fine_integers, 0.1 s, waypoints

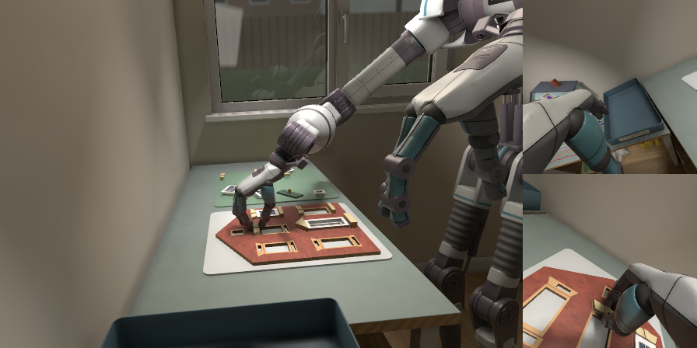R 738 -87 34, 2 -2 -100, 97 -23 3, 11, tips 22 42 153, 30 72 155, 5 73 154. L 672 483 282, 0 0 -100, -100 0 0, 119, tips 21 13 152, 30 -130 154, 6 -130 154. Base. Camera 977 781 418, -28 -92 -26, -95 30 -5
73764,-8653,3415,24467,19281,112,1069,2192,4155,15306,2976,7199,15465,524,7328,15361,67194,48335,28156,-22225,22202,-3,11900,2136,1348,15195,2995,-12958,15361,580,-13009,15448,0,0,0

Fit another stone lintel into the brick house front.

73732,-8664,3189,24586,19203,190,0,2392,5455,14906,2976,6299,15165,565,7089,15297,67258,48332,28149,-22220,22204,-7,11900,2134,1347,15195,2996,-12955,15362,580,-13005,15450,2,41,1
